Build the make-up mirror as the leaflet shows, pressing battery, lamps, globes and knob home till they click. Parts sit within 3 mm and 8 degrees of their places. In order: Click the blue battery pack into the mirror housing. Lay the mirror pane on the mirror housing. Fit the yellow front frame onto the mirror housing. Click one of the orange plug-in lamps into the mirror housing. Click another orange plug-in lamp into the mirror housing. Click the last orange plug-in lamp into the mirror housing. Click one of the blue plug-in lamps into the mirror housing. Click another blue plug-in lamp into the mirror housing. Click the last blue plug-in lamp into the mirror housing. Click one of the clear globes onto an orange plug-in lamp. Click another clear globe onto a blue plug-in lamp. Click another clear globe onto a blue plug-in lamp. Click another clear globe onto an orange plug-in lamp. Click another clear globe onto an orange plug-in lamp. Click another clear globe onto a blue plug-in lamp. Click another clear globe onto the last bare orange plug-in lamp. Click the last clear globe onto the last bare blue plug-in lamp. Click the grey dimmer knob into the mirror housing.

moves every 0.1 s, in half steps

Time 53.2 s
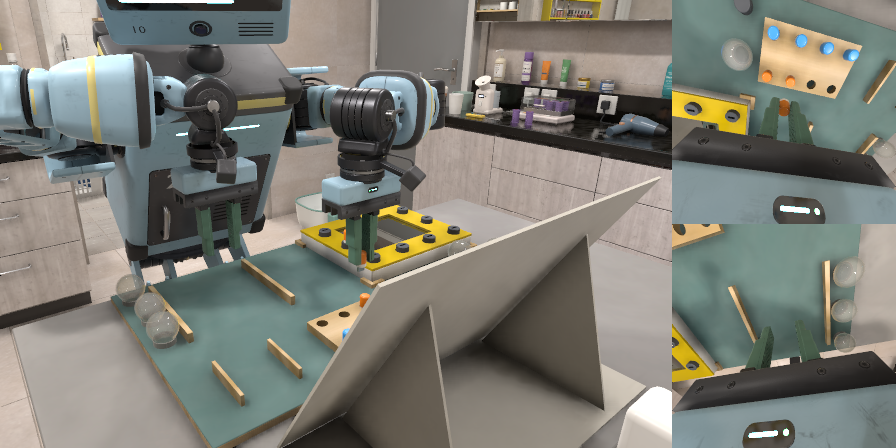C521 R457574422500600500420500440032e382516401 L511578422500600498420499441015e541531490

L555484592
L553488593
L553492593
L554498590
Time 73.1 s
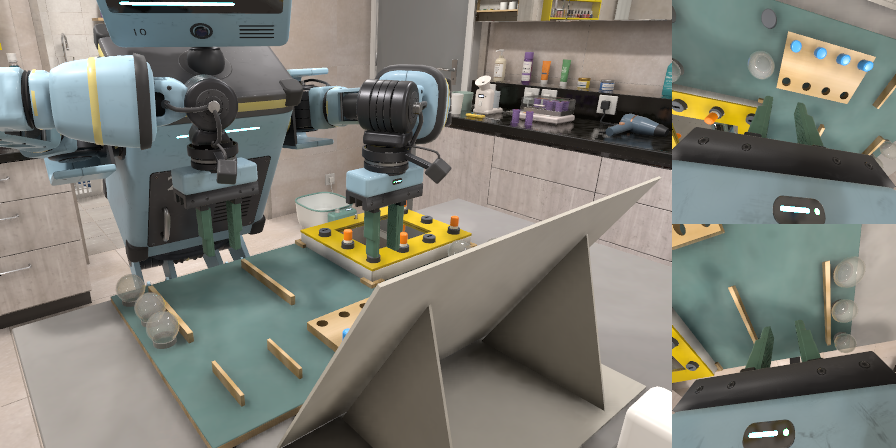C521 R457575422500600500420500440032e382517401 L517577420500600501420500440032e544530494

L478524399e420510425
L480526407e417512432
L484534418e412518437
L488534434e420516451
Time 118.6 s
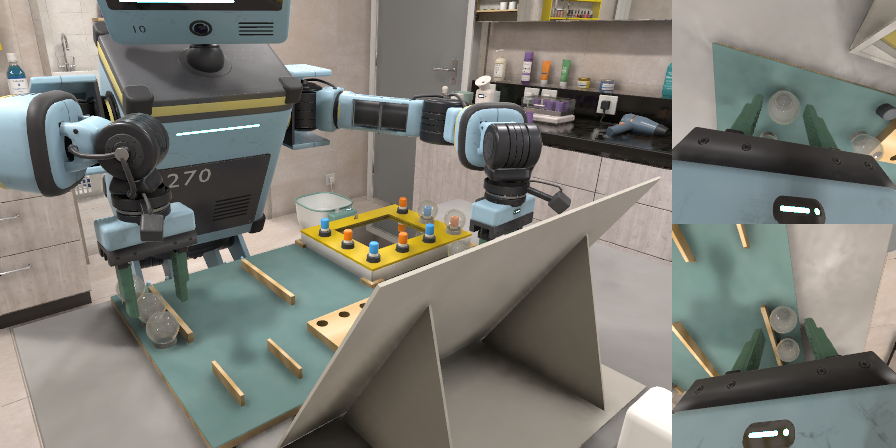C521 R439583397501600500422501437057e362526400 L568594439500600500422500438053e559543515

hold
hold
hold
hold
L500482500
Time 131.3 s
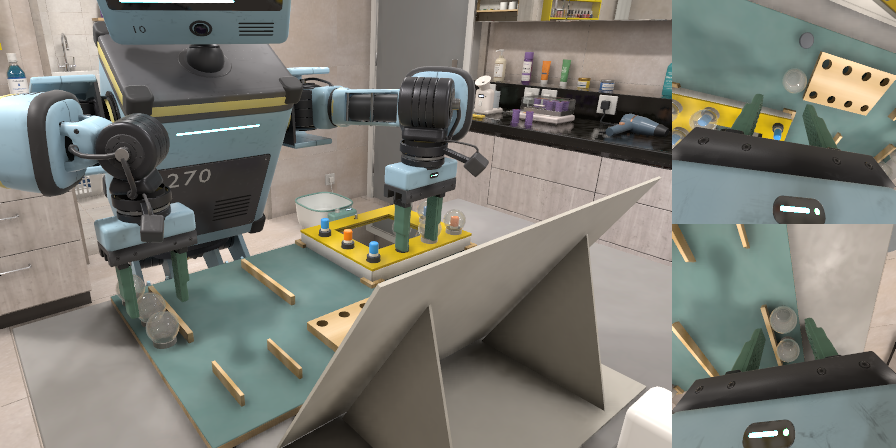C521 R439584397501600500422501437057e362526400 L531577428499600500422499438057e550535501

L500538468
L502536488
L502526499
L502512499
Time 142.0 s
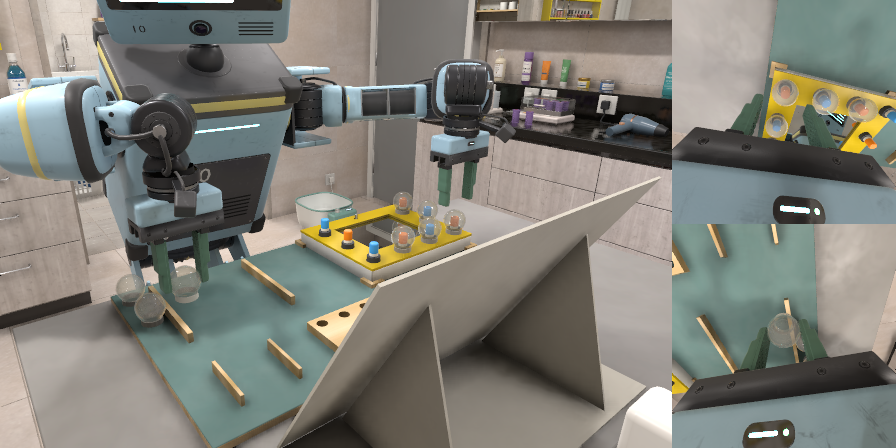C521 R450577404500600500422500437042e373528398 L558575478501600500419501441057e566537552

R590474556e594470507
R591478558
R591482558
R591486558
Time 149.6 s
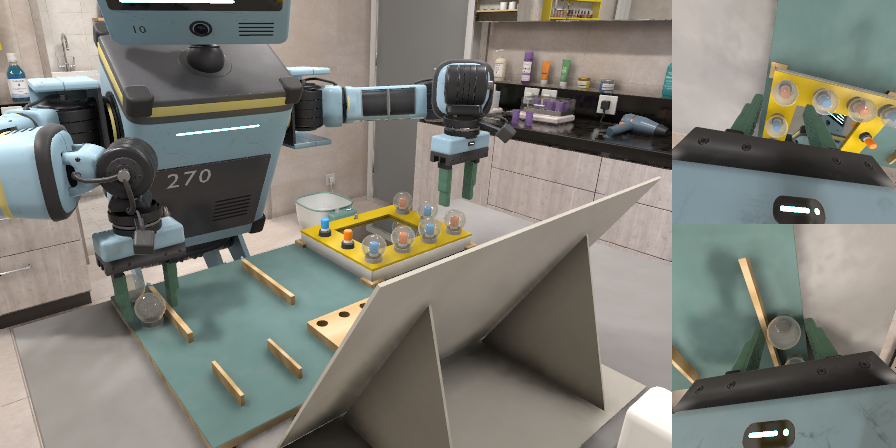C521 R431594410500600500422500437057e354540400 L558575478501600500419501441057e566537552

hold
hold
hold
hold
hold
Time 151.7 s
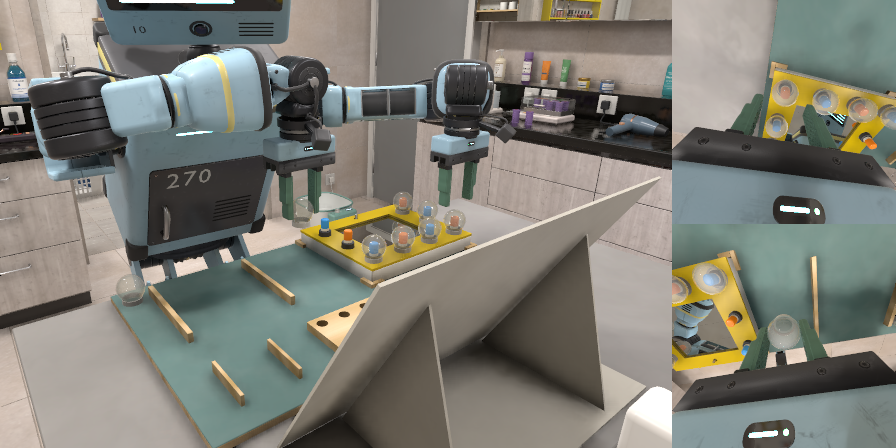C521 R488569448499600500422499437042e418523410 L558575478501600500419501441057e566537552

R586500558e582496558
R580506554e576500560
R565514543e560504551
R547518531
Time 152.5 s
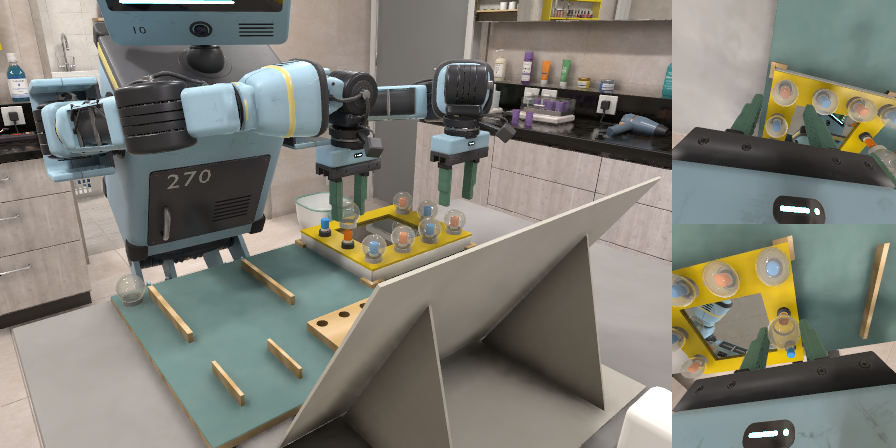C521 R506576460500600500422500437042e438526425 L558575478501600500419501441057e566537552

hold
hold
hold
R501510502
R502522504501500502500
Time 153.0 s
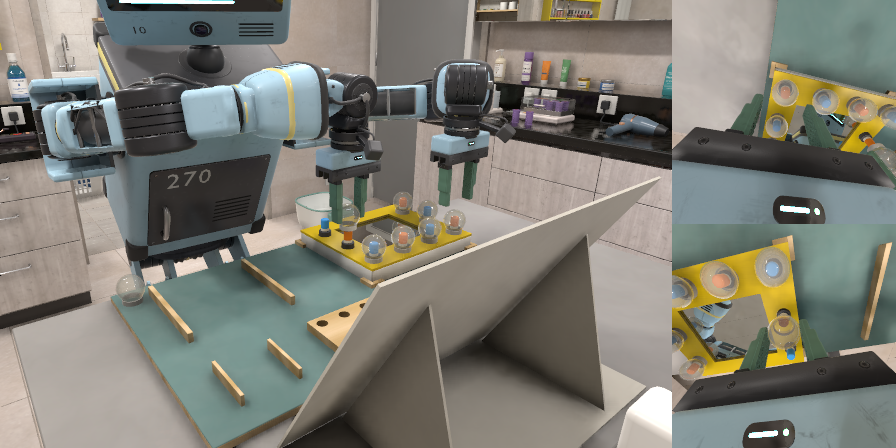C521 R506577460500600500422499437042e437526425 L558575478501600500419501441057e566537552

R501530502
R500532500
R498530501
R500524500
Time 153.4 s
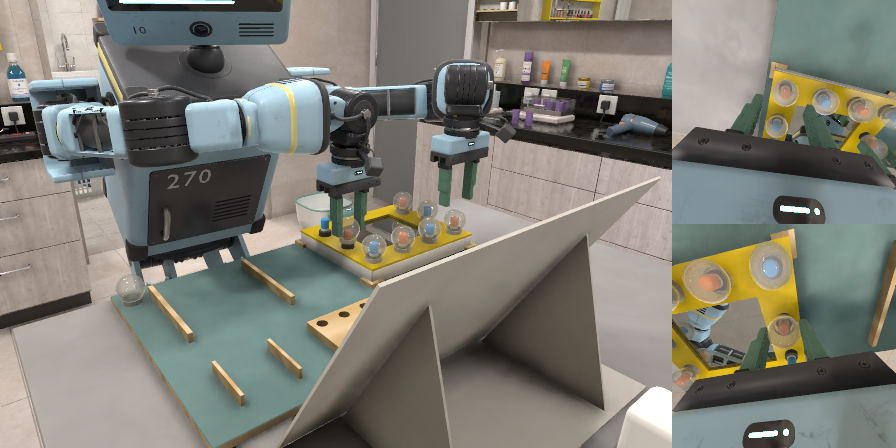C521 R506584460499600500422499437042e438530424 L558575478501600500419501441057e566537552

R500520500
R501518502
R500512500
hold
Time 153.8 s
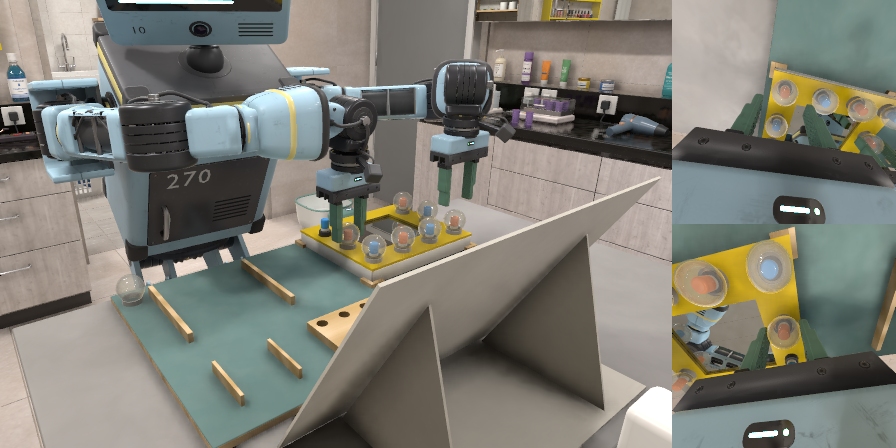C521 R506586460499600500422499437042e438532424 L558575478501600500419501441057e566537552

hold
R500504500500500500515
R500500500
hold
hold
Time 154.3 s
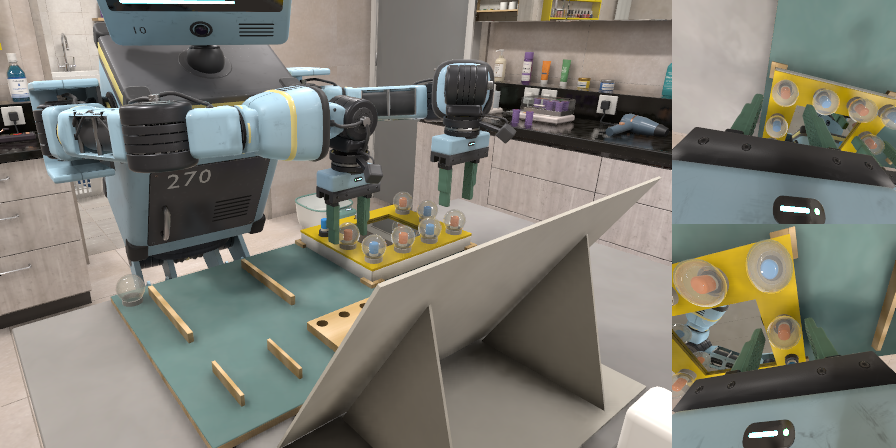C521 R506586460499600500422499437057e438532424 L558575478501600500419501441057e566537552

hold
R500484500
R499464498e499474503
R492440497500498500500e493464499
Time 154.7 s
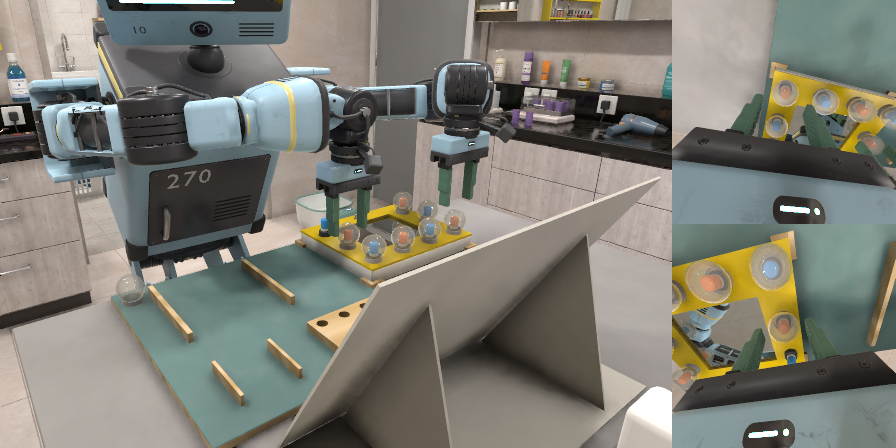C521 R505581460499600500422499437057e438529424 L558575478501600500419501441057e566537552

R482426492500496500500e484458493
R456434481500492500500
R428452471500488500500
R412468464500486500500
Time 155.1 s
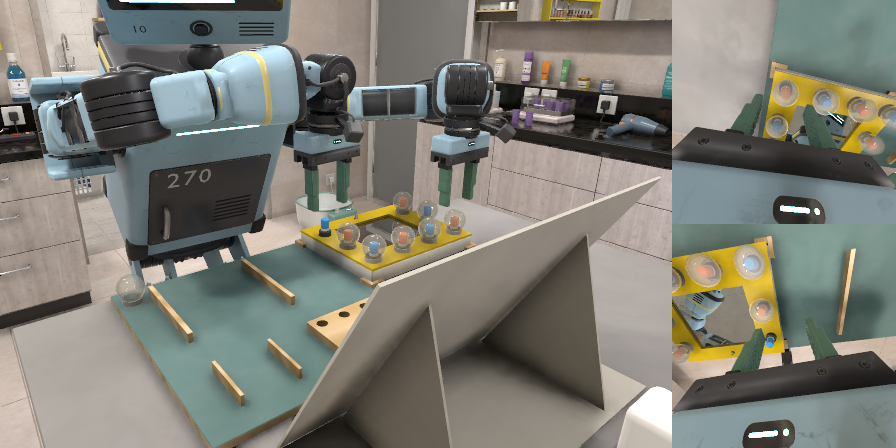C521 R494568456500600500427500432057e430522418 L559575478501600500419500441057e566537552

R407482462500484500500
R405492463500484500500e416498448
R403498464501484502500e411500452
R403502462501484502500
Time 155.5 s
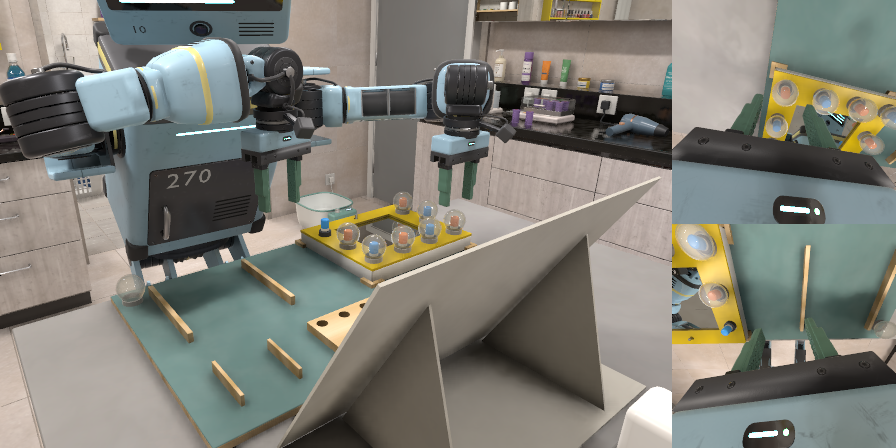C521 R474566448500600499435500424057e412522407 L558575478501600500419500441057e566537552

R404506461501484502500
R404508461500484500500
R405512463500482500500
R405514463501484502500
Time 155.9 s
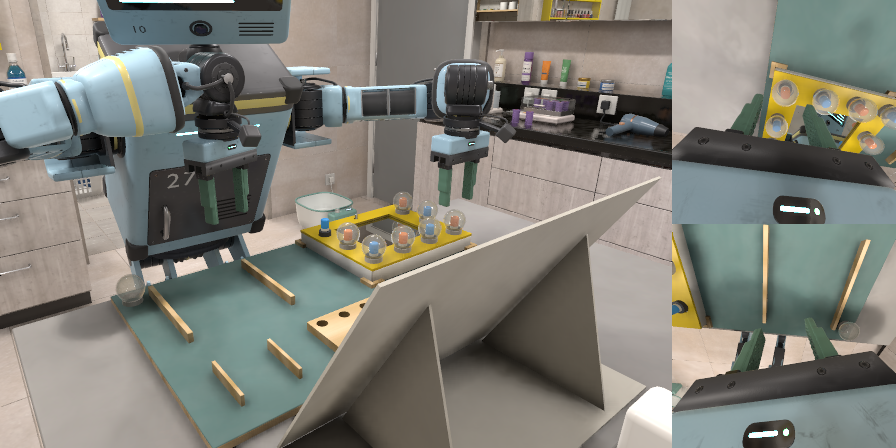C521 R453568439501600500446500416057e391526400 L558575478501600500419500441057e566537552

R405516463501484502500e394516489
R405520463501484502500
R405522463500484500500
R408526464500484500500
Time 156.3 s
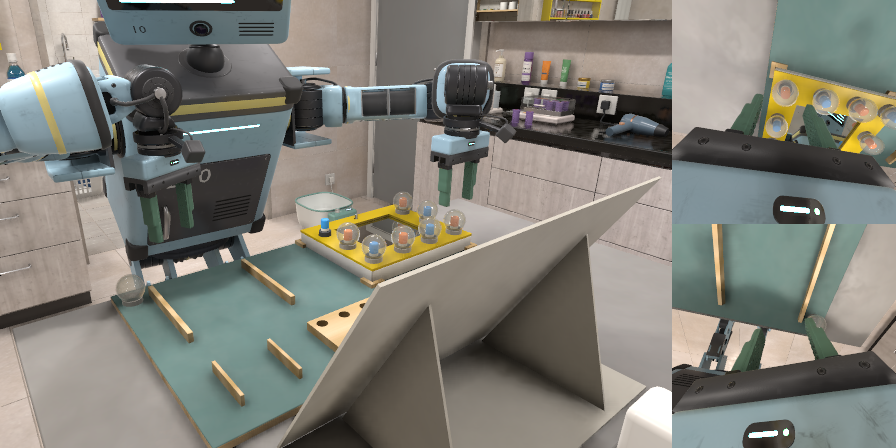C521 R433572431501600500456501410057e366530399 L558575478501600500419500441057e566537552

R413530466499486503500
R428532471499488503500
R446534479500490500500
R469534489
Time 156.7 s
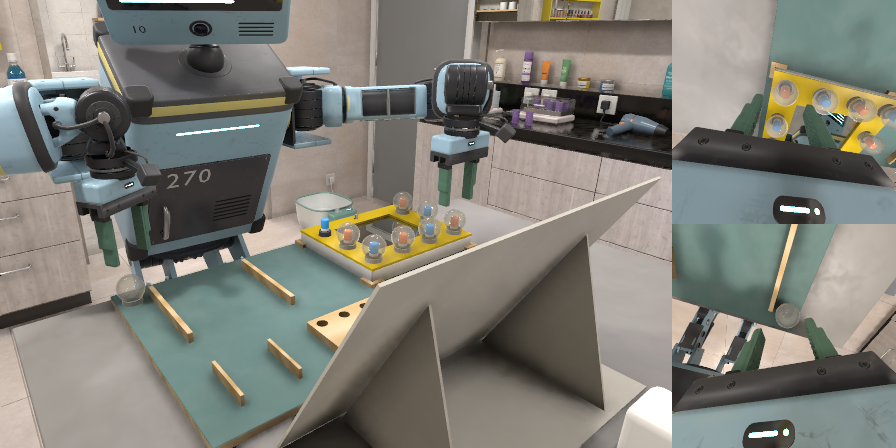C521 R418580426501600500464501407057e346536403 L558575478501600500419501441057e566537552

R487532494
R497522499
R500510500
hold
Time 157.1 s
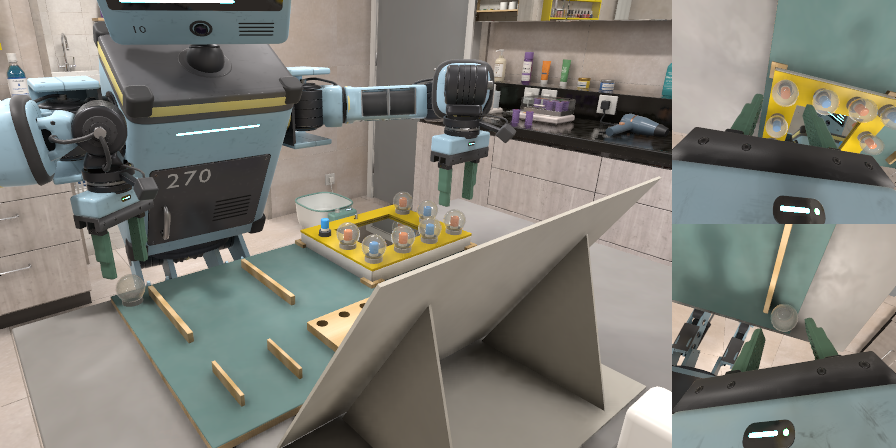C521 R418584426501600500464500407057e344539404 L558575478501600500419501441057e566537552

hold
hold
R502512499499500503500
R503524497e506500498
R503532497e497508499
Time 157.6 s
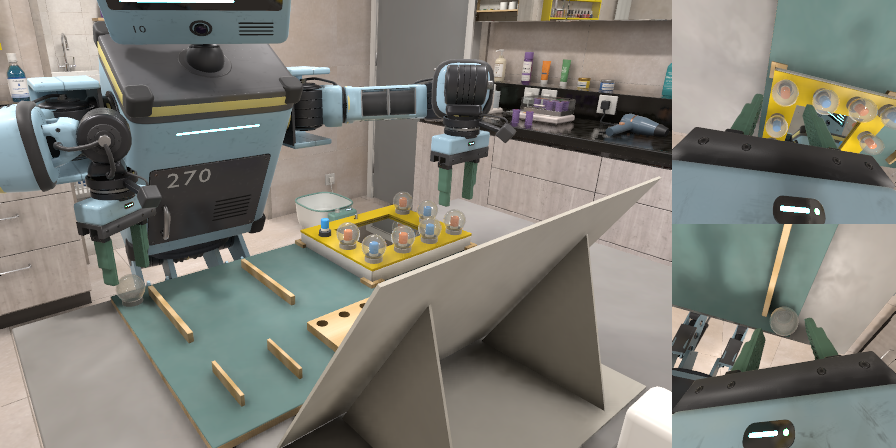C521 R418587425500600500464500407057e344539404 L558575478501600500419501441057e566537552

R502536499e498514501
R498534501
R500526500
R500516500
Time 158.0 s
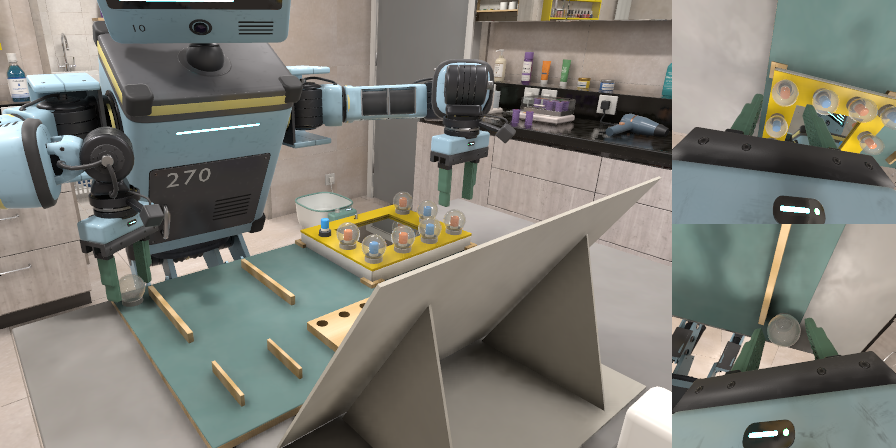C521 R418594425500600500464500407057e344542404 L558575478501600500419501441057e566537552

hold
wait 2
R500500500500500500474
hold
hold
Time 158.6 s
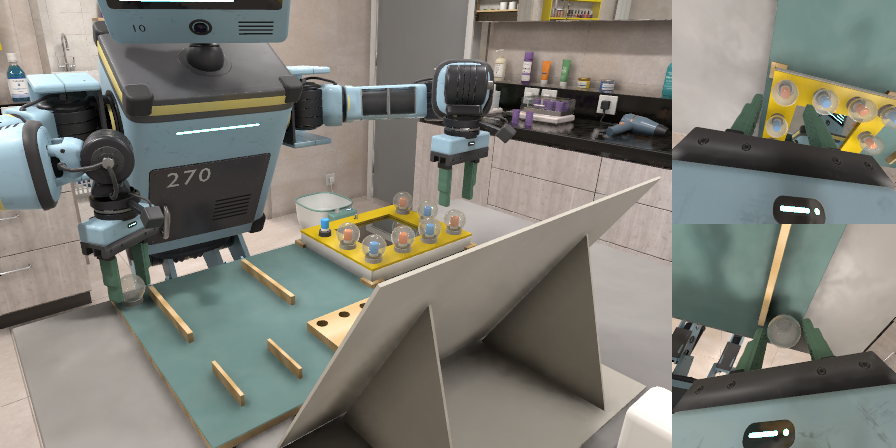C521 R418594425500600500464500407043e344542404 L558575478501600500419501441057e566537552

hold
hold
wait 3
R500482500
R505462502
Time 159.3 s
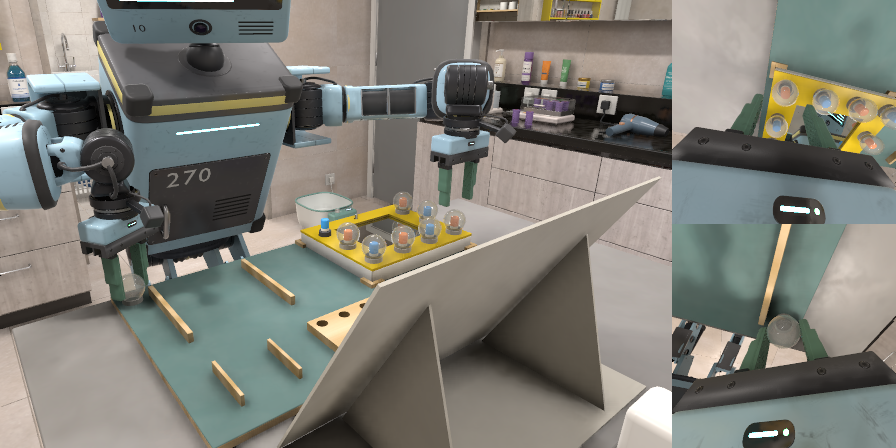C521 R418592425500600500464500407042e344542404 L558575478501600500419501441057e566537552

R523442514
R544432530
R567436542500500500500
R579448550e613462476
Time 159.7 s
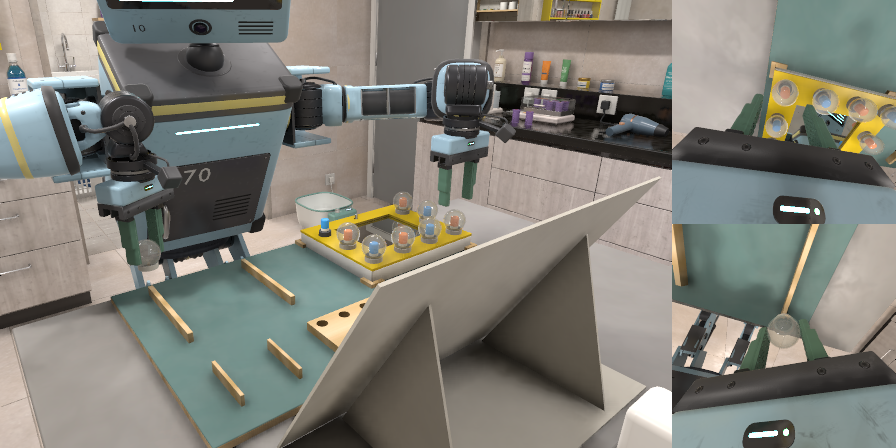C521 R427579431500600499464499407042e357536400 L558575478501600500419501441057e566537552

R585458554e619460484
R587464555e621464494
R588470557e619468506
R589474559
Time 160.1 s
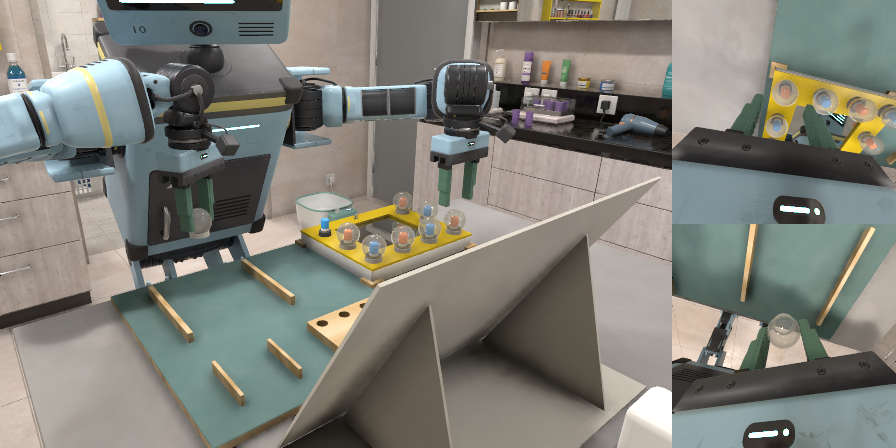C521 R445571443499600499464499407042e384528398 L558575478501600500419501441057e566537552

R591478558
R591484558
R591486560
R591490560
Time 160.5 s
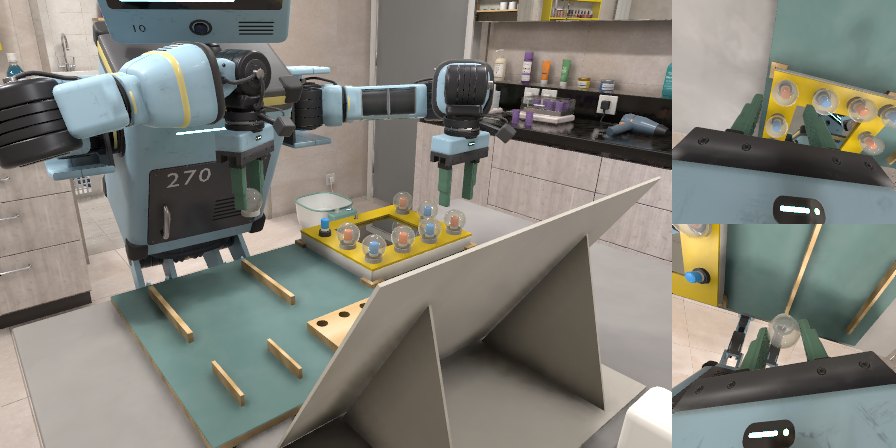C521 R465567456499600499464499407042e408523405 L558575478501600500419501441057e566537552

R591494558e593480553
R591500558500500500500e588486557
R588506557
R584516552
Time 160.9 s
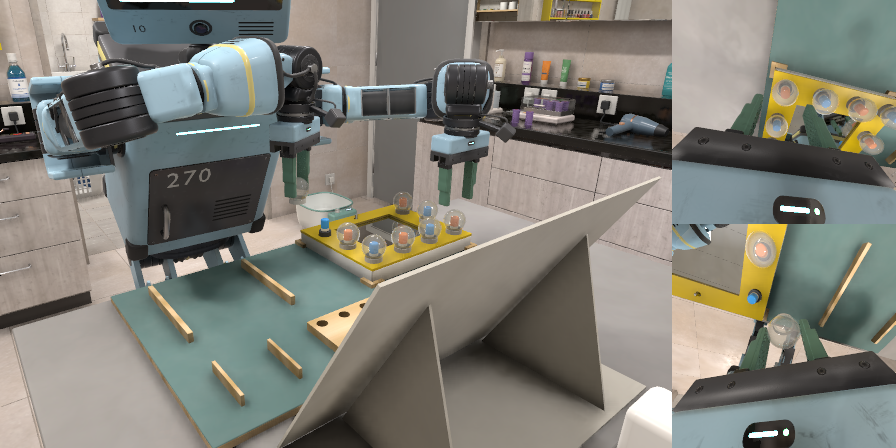C521 R485567468499600499464499407042e428521418 L558575478501600500419501441057e566537552

R564526541
R544532528499500498500 L500500500
R522534513
R507530501
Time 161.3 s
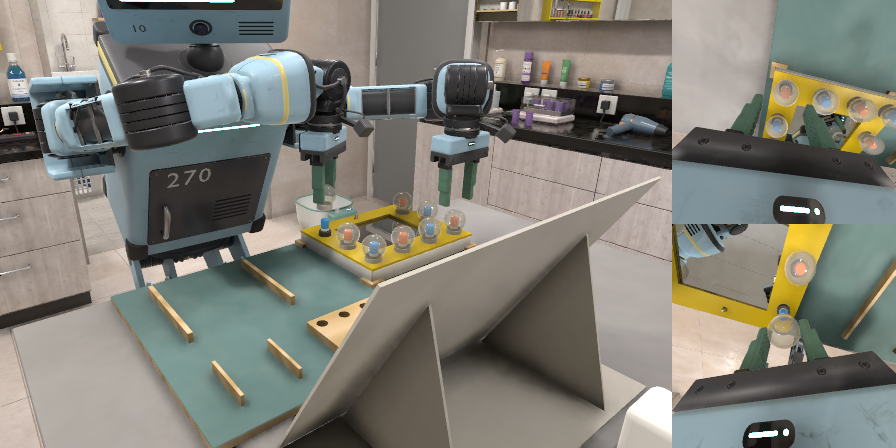C521 R495573475499600498463498407042e438524425 L558575478501600500419501441057e566537552

R499520498
R499510498
R500504500
hold
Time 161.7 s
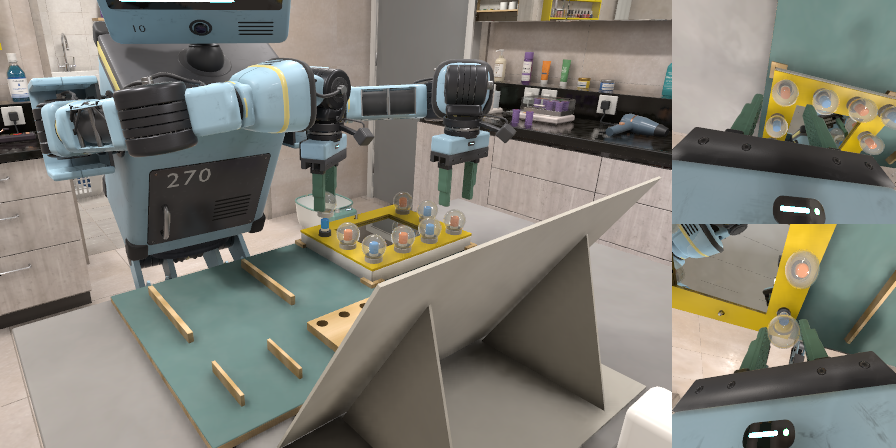C521 R495576475499600499463498407042e437526425 L558575478501600500419501441057e566537552

hold
R500510500
R499522498501500502500
R499530498
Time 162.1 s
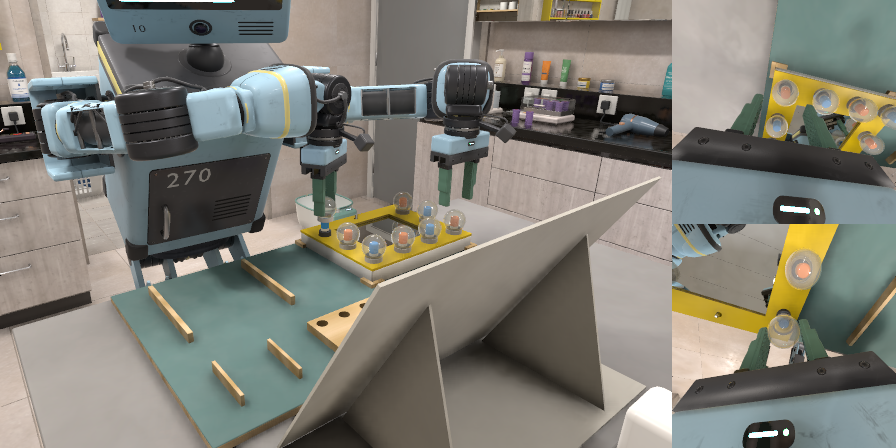C521 R495579475498600499463498407042e438527424 L558575478501600500419501441057e566537552

R500532500
R500530500e498512496
R500526500e499506498
R500520500
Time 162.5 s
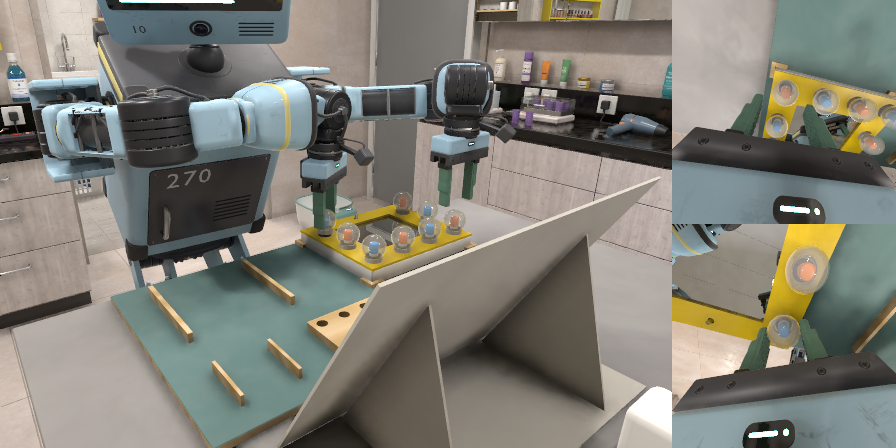C521 R495585475498600499463498407042e438530424 L558575478501600500419501441057e566537552

R500518500
R500512500
hold
hold
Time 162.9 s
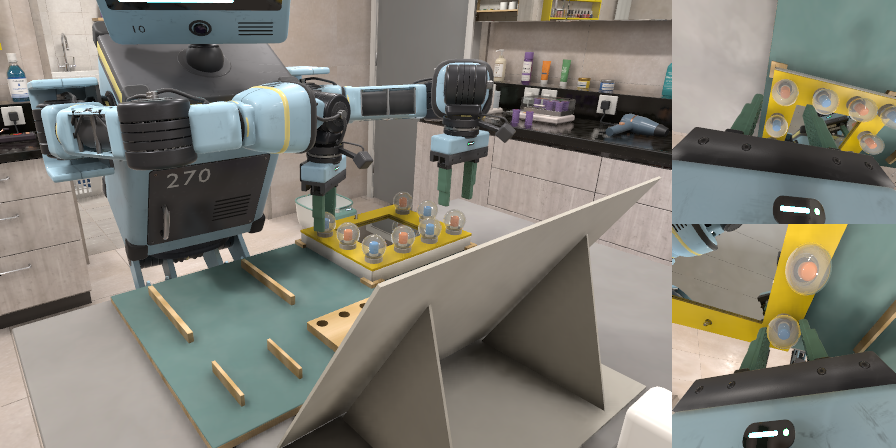C521 R495586475499600499463499407042e438531424 L558575478501600500419501441057e566537552

R500504500500500500515
R500500500
hold
hold
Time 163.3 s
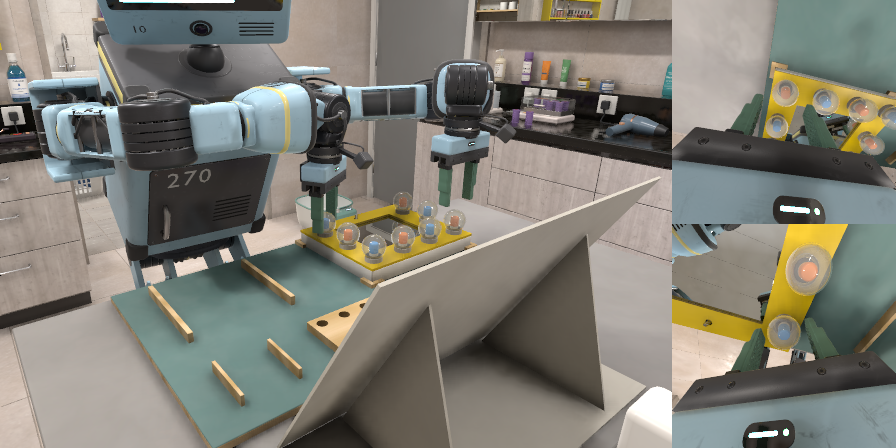C521 R495586475499600499463499407057e438531424 L558575478501600500419501441057e566537552

hold
hold
R500486500
R500470500
R500454500
